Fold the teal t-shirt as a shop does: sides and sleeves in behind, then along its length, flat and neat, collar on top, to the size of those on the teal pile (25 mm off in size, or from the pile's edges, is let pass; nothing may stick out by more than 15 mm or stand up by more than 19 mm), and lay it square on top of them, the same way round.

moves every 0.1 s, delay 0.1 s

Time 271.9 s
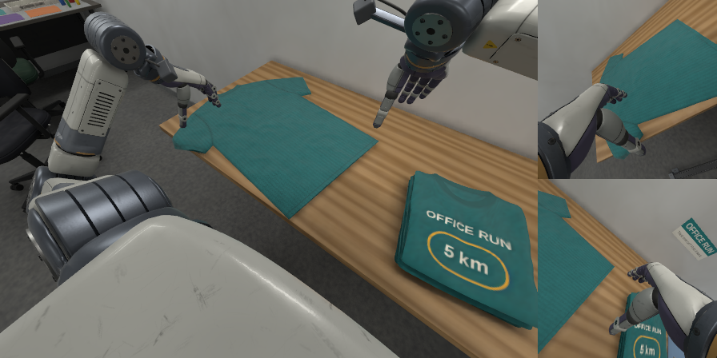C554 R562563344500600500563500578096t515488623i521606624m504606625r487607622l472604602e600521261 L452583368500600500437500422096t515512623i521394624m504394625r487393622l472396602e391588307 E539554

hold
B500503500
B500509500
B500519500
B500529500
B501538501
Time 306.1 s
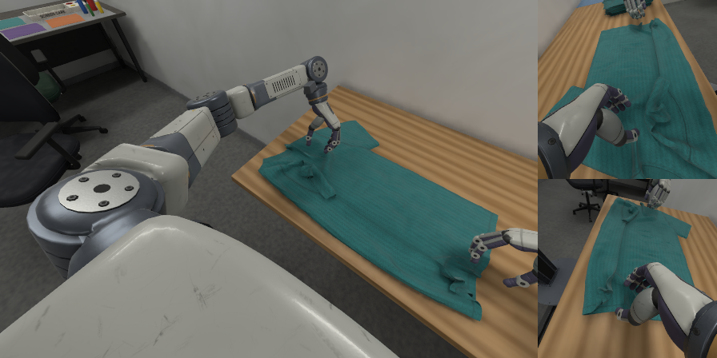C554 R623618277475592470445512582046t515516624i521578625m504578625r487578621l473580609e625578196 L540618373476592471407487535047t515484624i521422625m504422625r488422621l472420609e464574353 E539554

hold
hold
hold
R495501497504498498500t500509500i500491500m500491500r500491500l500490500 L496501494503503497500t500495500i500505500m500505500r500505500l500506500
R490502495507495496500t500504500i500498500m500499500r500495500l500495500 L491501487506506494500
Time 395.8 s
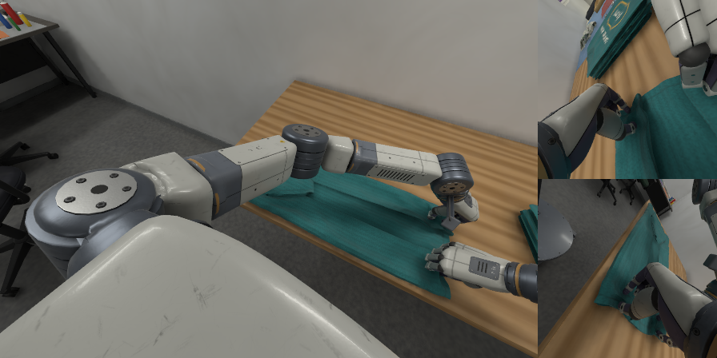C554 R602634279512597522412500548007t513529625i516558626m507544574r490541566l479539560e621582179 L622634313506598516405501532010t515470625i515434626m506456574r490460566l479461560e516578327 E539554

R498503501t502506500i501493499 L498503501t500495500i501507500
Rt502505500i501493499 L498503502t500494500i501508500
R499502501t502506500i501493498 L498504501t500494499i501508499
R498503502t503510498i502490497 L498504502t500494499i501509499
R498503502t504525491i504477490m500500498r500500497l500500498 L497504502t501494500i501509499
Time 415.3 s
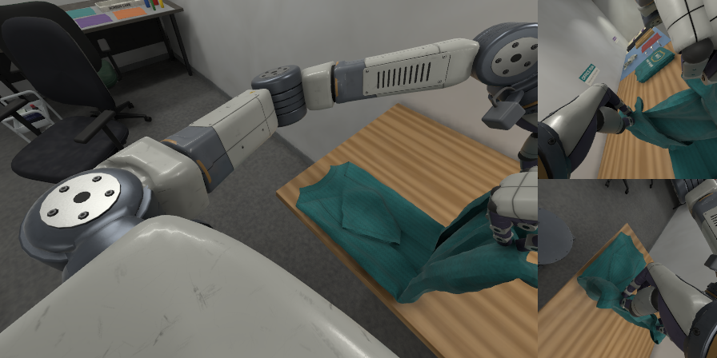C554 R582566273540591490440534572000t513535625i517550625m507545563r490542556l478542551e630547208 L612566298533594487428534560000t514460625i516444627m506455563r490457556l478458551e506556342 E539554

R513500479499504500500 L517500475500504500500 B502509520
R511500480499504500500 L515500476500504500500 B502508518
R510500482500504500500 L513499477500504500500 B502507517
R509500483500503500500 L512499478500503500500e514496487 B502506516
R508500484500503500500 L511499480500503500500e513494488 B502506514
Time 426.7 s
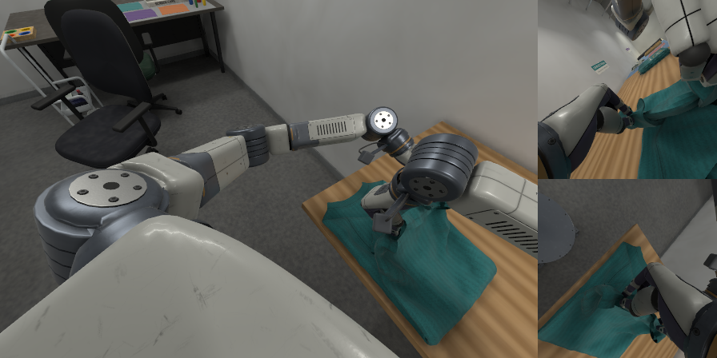C554 R564609297550580467456556570000t513536624i517550625m507545563r490542556l478542551e615565247 L597609318543583465441555559000t514460625i516444627m506455563r490457556l478458551e484591341 E539554

R488521517497500498500 L489521518498500498500
R489520517 L489520517497500498500
R489520517498500499500 L489521517e493508498
R490519516498500498500 L490519516498500499500e495505499
R493513511 L493512511
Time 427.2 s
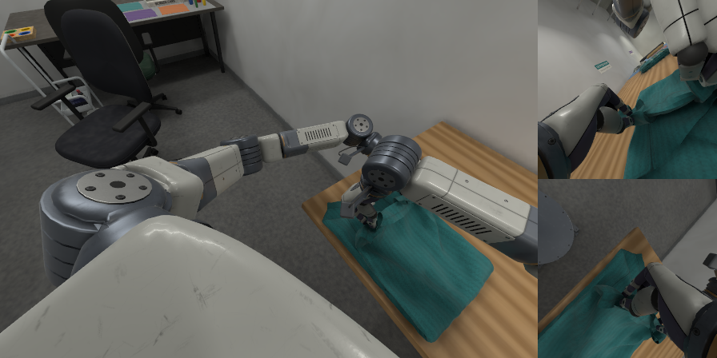C554 R559619305552577463457561567000t513536624i517550625m507545563r490542556l478542551e607570256 L592619326545580461443559556000t514459625i516444627m506455563r490457556l478458551e480595340 E539554

R497505505
hold
hold
L500500500
hold
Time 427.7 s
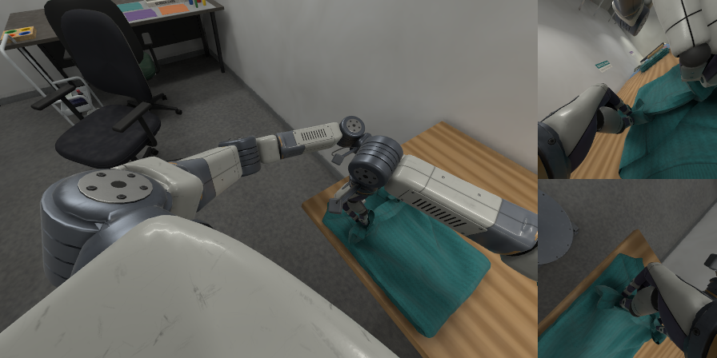C554 R557621307553576463458561567000t513536624i517550625m507545563r490542556l478542551e606570258 L590621328546580461443560556000t514459625i516444627m506455563r490457556l478458551e480596340 E539554

hold
hold
hold
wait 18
R498502503 L499502503
R496504505 L497504506
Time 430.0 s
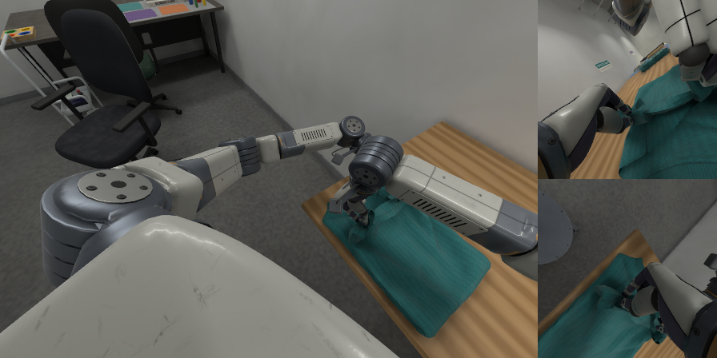C554 R557621307553577463458561567000t513536624i517550625m507545563r490542556l478542551e606570258 L590621329546580461443560556000t514459625i516444627m506455563r490457556l478458551e480596340 E539554

R495506507 L496506507
R495506507 L495506507
R495506507 L496506507
R496505506 L496506507
R496505507 L496505507
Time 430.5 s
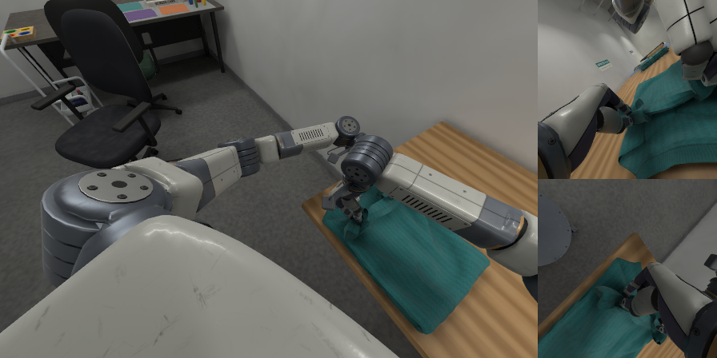C554 R555624310553576463458562567000t513536624i517550625m507545563r490542556l478542551e603571260 L588624332546580461443560556000t514459625i516444627m506455563r490457556l478458551e479596339 E539554

R495505507e495499505 L496505506
R496504504 L497503505
hold
hold
hold
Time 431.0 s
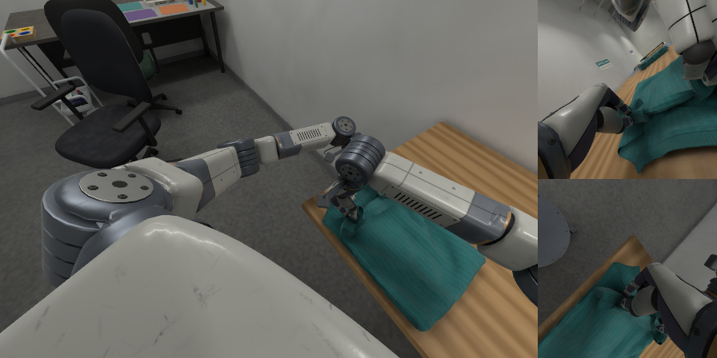C554 R554626312553576463458562567000t513536624i517550625m507545563r490542556l478542551e601571262 L587626334546580461443560556000t514459625i516444627m506455563r490457556l478458551e479597339 E539554

hold
L500500500
hold
Rt506536483i507466479m500500501r500500501 Lt506465481i508539478m500500501r500500501
R500500501500500501500t504517493i502487493m500499505r500499502l500499501 Lt503486493i503518492m500501505r500501502l500500502
R500499501t502493499i498514500m500499509r500498505l500499504 L500499501t501511499i499491499m500501509r500501505l501503505
R500499501501500501500t502484500i498525501m499501507r500498509l501498505 Lt501520500i499482499m500499508r500502505l501504506
Rt503482500i499525499m500500503l501499504 L499499501501500501500t501521500i499479499m500500507r500501504l501502506
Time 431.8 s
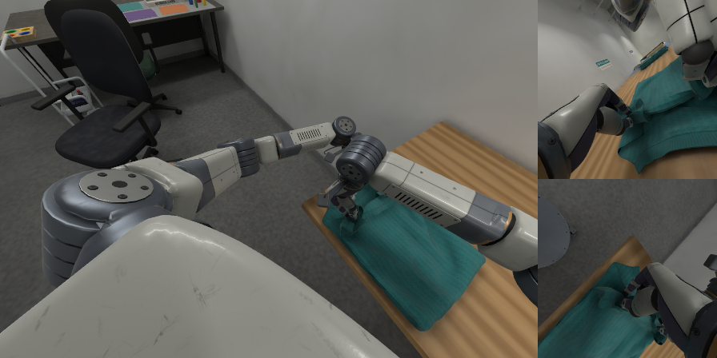C554 R553625312552577463457561567001t514534623i516555625m507544570r490541560l478541553e601572261 L587625334546580461443560556000t515464624i516442626m507456570r490458559l479460554e479596339 E539554

R499500501t501488501i500515500m500500502 Lt500514500i499486499
R499500501501500500500t500496500i500503499m500500502l500500502 L499499501t500504500i500497500m500501501r500500502
Rt500501500m500499503 L500500501501500500500m499500500r500500502l500500501
R500499500501500501500i500498500l500500502 L500500501r500500502
R500499501t500501500 L500500500501500501500t500499500r500500502
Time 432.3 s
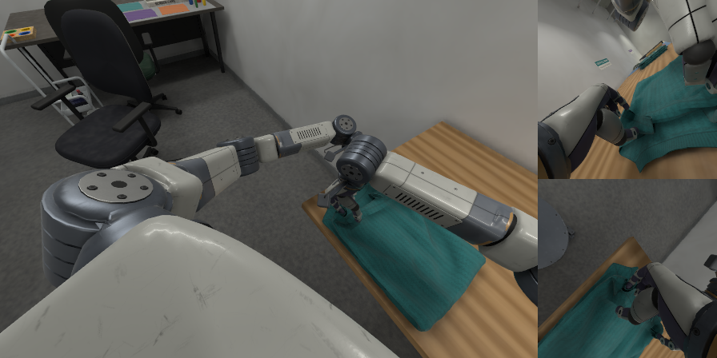C554 R553625313552578464457560568025t515519624i515575625m506544573r490540566l478540557e602572261 L587625334545581462443559557025t515481624i515426625m506456574r490459563l479461559e479596340 E539554

R499496503502500501500 L498496502502500501500
R496491505503500502500l501500501 L496491506503500502500m501500500r500501501
R495487508504500502500 L494487509504500503500r500501501
R494485509504500503500l501499501 L494485509504500503500
R495482508505500503500 L496482507505500503500
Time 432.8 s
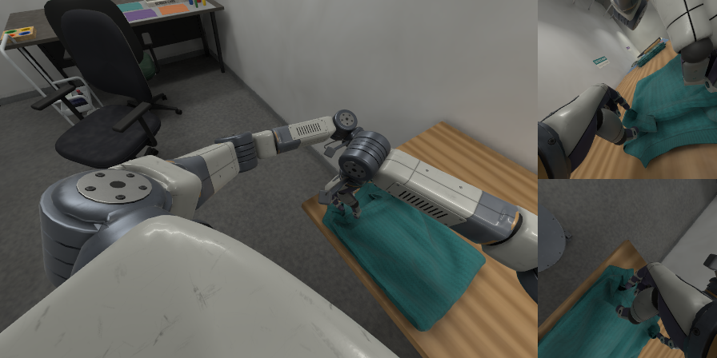C554 R552622315549581468455555570023t515520624i515574625m506543574r490540566l479540559e602570262 L585622337542584466441554560024t515480624i515426626m507456574r490460566l479461559e477592343 E539554

R497477504507500504500 L497478505507500504500
R499473502508500505500 L499473502508500505500e498476514
R500473500508500506500 L499472500508500506500
R499472501508500506500 L499472501508500506500
R500472501509500505500 L499472501508500505500
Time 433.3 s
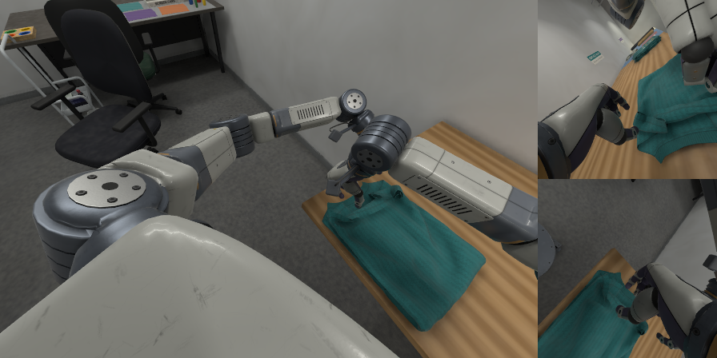C554 R550611317543587477452544576023t515520624i515574625m506543574r490540566l479539560e605567260 L584611339536590475437543565024t515480624i515426626m507456574r490460566l479461559e476584347 E539554

R499478501507500504500 L500478501507500504500
R500489500 L500488501
hold
hold
hold
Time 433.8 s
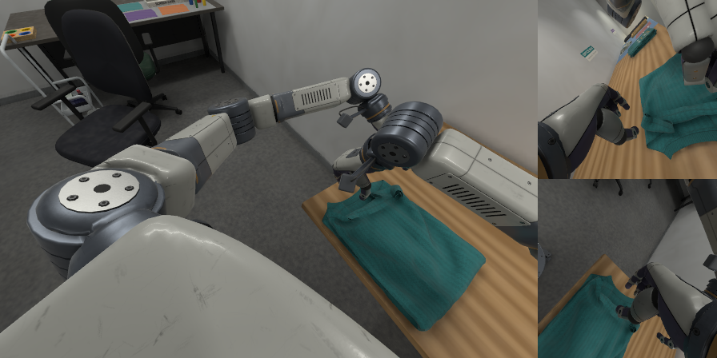C554 R550603318538591485450534579023t515520624i515574625m506543574r490540566l479539560e608565257 L583603340531594484435534568024t515480624i515426626m507456574r490460566l479461559e477577350 E539554

R500501500501505501500 L503502497502501506500t500506500i500494500
R500501499501511502500 L507504494505501511500t500518500i500482500
R501501498502515503500 L510505492507500514500t500520500i500480500
R501501498502515503500e502500498 L509506492507500514500
R501500499502515503500 L509505492506500514500
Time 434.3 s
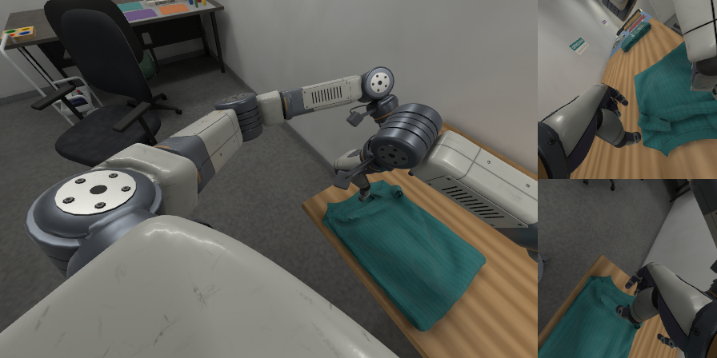C554 R550603318533593482461531587023t515520624i515574625m506543574r490540566l479539560e608567256 L585605338517598489432520570050t515497625i515408626m507456574r490460566l479461559e485571349 E539554

R501500499501515503500 L509505493506500514500
R501501499501515503500 L509505493506500514500
R501501498502515503500 L509506492507500514500e528481491
R501500498502516503500 L509507492507500514500
R501500498502516503500 L509506492506500514500
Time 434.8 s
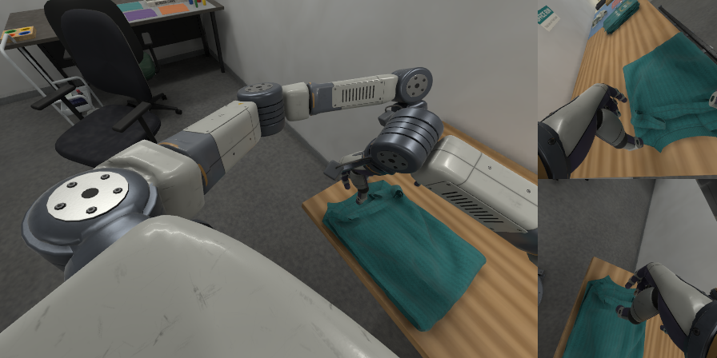C554 R550603317524594477481528594023t515520624i515574625m506543574r490540566l479539560e608567256 L589607335495600499430498571055t515501624i515405626m507456574r490460566l479461559e496565346 E539554

R501501498501515502500 L509507492506500514500
R501501498501514502500 L509507493506501514500
R501501498501515503500 L508508494507501514500
R501501498502515503500 L507509494506500513500
R501501498502515503500 L505511496504500508500
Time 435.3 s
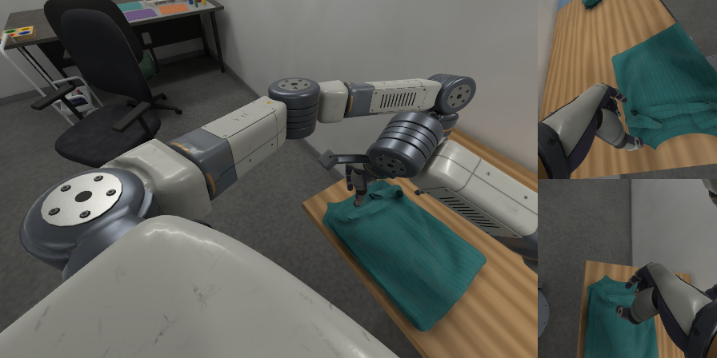C554 R550604316511596475508525597023t515520624i515574625m506543574r490540566l479539560e608570255 L592611331469595511435471570055t515501624i515405626m507456574r490460566l479461559e515558334 E539554

R501501498502515503500 L502514499502500503500
R501501499502515503500 L500516502
R501501499501515502500e501496500 L499517503
R501501498501515502500e503487501 L500517503
R501500498501514502500e505484501 L500516502
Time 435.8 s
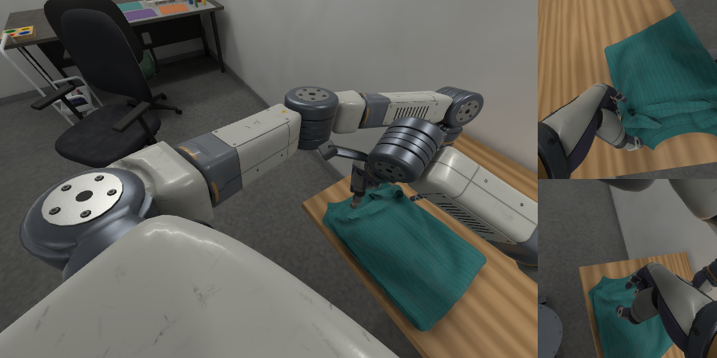C554 R550605315500597476531523592023t515520624i515574625m506543574r490540566l479539560e608570255 L593619331464593513436466569055t515501624i515405626m507456574r490460566l479461559e517562331 E539554

R500501498501509502500 L499511501
hold
hold
L500500500
hold
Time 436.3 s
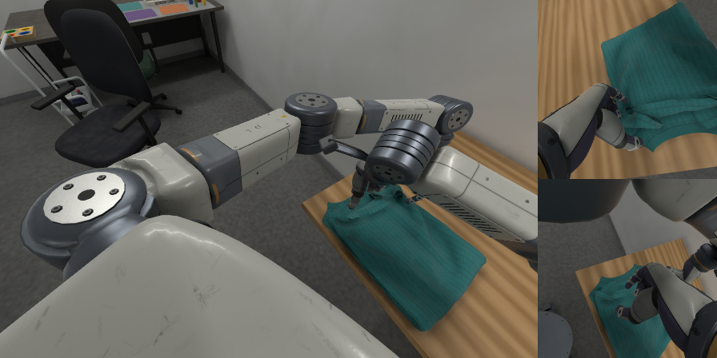C554 R550604314496597477540522589023t515520624i515574625m506543574r490540566l479539560e609568255 L593622332465593513436466569055t515501624i515405626m507456574r490460566l479461559e517563331 E539554

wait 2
R500500499501506501500 L498501504
R501500498501512502500e502493500 L495502508
R501501498502515503500e503487500 L493502511
R501501498502515503500e504484500 L492502511
R501501497501515503500e502488501 L492502511
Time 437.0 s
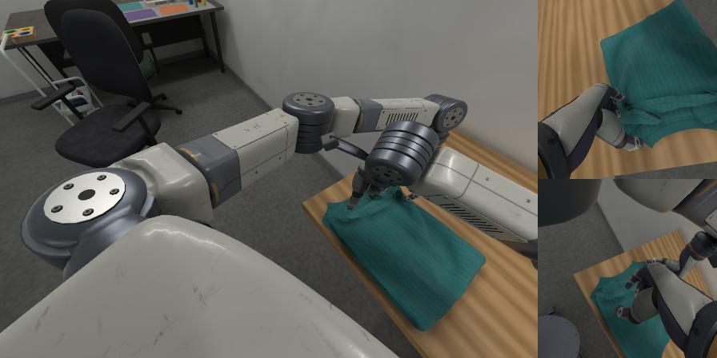C554 R550605314490598480553522582023t515520624i515574625m506543574r490540566l479539560e610565255 L591623335465593513436466569055t515501624i515405626m507456574r490460566l479461559e515563333 E539554

R501500497501515503500e500491502 L492502511
R501500498502515503500e501490501 L493501513
R501501498502515503500e501488501 L492501515
R501501497501515503500e502484501 L492500517
R501501497501515503500e501487501 L491500518
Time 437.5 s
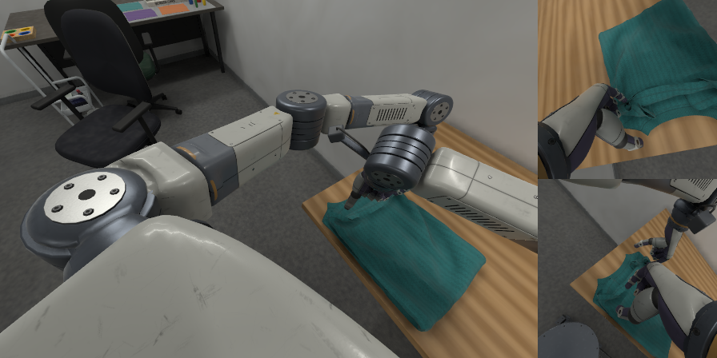C554 R550605313480597487571523566023t515520624i515574625m506543574r490540566l479539560e610559256 L587624342465593513436466569055t515501624i515405626m507456574r490460566l479461559e512564335 E539554

R501501497501515502500e501490501 L491500518
R501501497502515502500e499491502 L492500517
R500501497502515503500e500491501 L492501516
R500501497502515503500e500492501 L493501516
R501501497501515503500e500491501 L493501516
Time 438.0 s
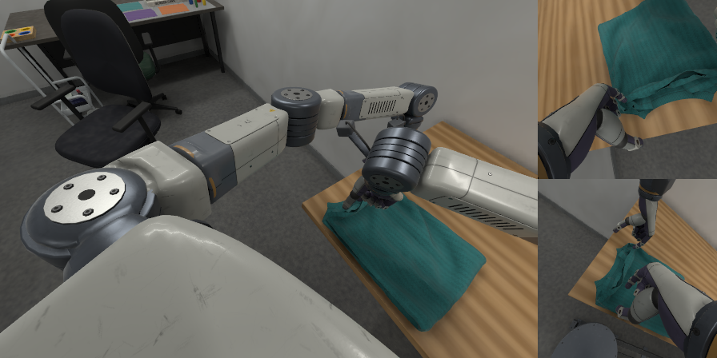C554 R550606312473596496585525546023t515520624i515574625m506543574r490540566l479539560e611554256 L583624350465593513436466569055t515501624i515405626m507456574r490460566l479461559e511563337 E539554

R500501497501515503500e499488502 L493501516
R500500498501515503500 L493498515
R500501498502515503500 L493496513
R500501497502515503500 L493491511
R500501496501515503500 L493487510
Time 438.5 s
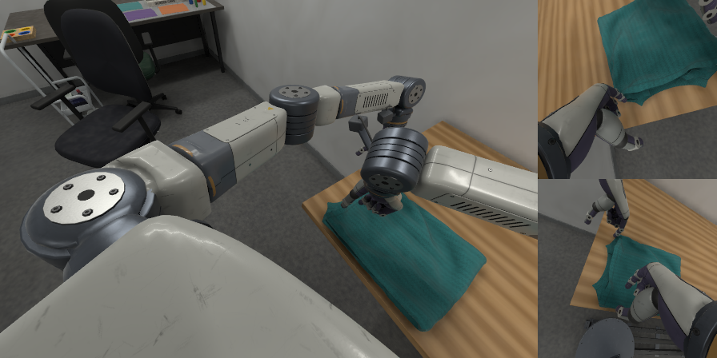C554 R550606311469595507593529523023t515520624i515574625m506543574r490540566l479539560e610552256 L579623357465593513436466569055t515501624i515405626m507456574r490460566l479461559e509562338 E539554

R500501497501515503500 L494482508
R500501498501514502500 L494480507
R500501498501509501500 L496486504
hold
hold
